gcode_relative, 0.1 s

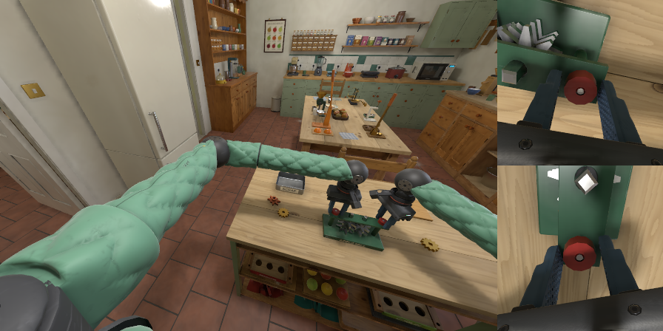R 714 -360 918, 0 0 -100, 95 32 0, 37. L 711 -185 919, 0 0 -100, -2 100 0, 37. Base. Camera 149 21 1500, 77 25 -58, 31 -95 -1

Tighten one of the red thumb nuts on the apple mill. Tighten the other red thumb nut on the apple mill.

T1 G91 G1 X0.3 Y0.4 Z0.2 A0.0 B0.1 C11.2 S37.0
T2 G91 G1 X0.5 Y0.2 Z0.2 A0.0 B0.1 C11.2 S37.0
